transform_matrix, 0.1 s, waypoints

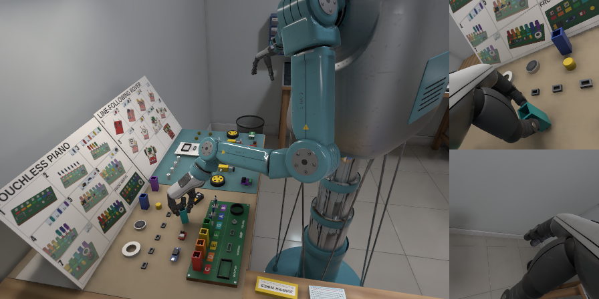R 543 -165 255, 0 0 -100, 100 0 0, 96, tips 15 -12 123, 21 106 124, 4 106 125. L 216 481 50, 0 0 -100, -23 -97 0, 6, tips 15 -32 124, 16 -63 125, 7 -44 67. Base. Camera -376 774 668, 67 -52 -53, -62 -78 -2
right matrix: 0.000 1.000 -0.001 0.543 1.000 0.000 0.000 -0.165 0.000 -0.001 -1.000 0.255; gripper: 0.096; thumb: 0.015 -0.012 0.123; index: 0.021 0.106 0.124; middle: 0.004 0.106 0.125
left matrix: 0.972 -0.235 0.004 0.216 -0.235 -0.972 0.001 0.481 0.004 -0.002 -1.000 0.050; gripper: 0.006; thumb: 0.015 -0.032 0.124; index: 0.016 -0.063 0.125; middle: 0.007 -0.044 0.067
base: 0.000 0.000 0.000

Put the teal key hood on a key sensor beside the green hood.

right matrix: 0.000 1.000 0.000 0.543 1.000 0.000 0.000 -0.165 0.000 0.000 -1.000 0.255
left matrix: 0.713 -0.701 -0.001 0.157 -0.701 -0.713 0.003 0.438 -0.003 -0.002 -1.000 0.115; gripper: 0.000; thumb: 0.016 -0.041 0.122; index: 0.017 -0.054 0.122; middle: 0.007 -0.045 0.063
base: 0.000 0.000 -0.001
